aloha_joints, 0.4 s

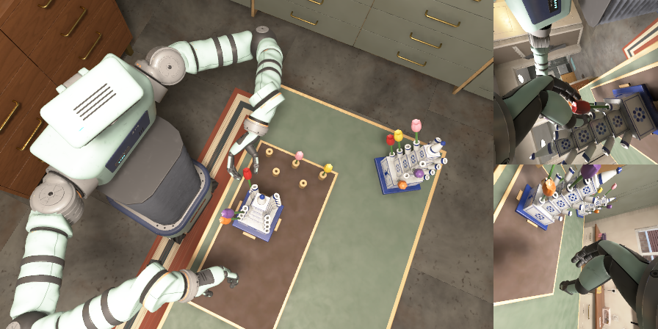R joints 107 80 -66 110 112 -73 12, 552 -190 204, 36 -21 -91, 50 87 0, 41, tips 12 12 105, 18 66 106, 3 66 105. L joints 64 68 -23 123 133 -66 -69, 456 91 172, 62 -53 -58, 65 76 0, 33, tips 12 -17 104, 18 -62 106, 3 -62 105. Torso joints 149. Base. Camera 590 -129 1102, -15 25 -96, 86 52 0
[1.110, 1.186, -0.400, 2.138, 2.318, -1.158, -1.210, 0.40, 0.012, -0.017, 0.104, 0.018, -0.062, 0.106, 0.003, -0.062, 0.105, 1.865, 1.405, -1.147, 1.917, 1.961, -1.277, 0.204, 0.51, 0.012, 0.012, 0.105, 0.018, 0.066, 0.106, 0.003, 0.066, 0.105, 0.149, 0.000, 0.000, 0.000]

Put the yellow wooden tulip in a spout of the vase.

[1.161, 1.276, -0.350, 2.106, 2.449, -1.222, -1.151, 0.41, 0.012, -0.016, 0.104, 0.017, -0.062, 0.105, 0.004, -0.062, 0.105, 1.865, 1.404, -1.148, 1.917, 1.961, -1.276, 0.204, 0.51, 0.013, 0.012, 0.105, 0.018, 0.066, 0.106, 0.003, 0.066, 0.105, 0.149, 0.000, 0.000, 0.000]
